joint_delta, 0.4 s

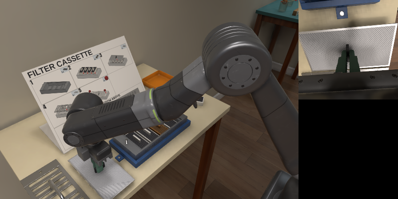R joints -38 51 63 0 66 131, 580 328 890, 0 0 -100, -100 4 0, 5. Torso joints 414. Base. Camera 155 560 1496, 54 -59 -60, -74 -67 0

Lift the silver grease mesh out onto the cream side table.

R500506504500490500495 B500500500
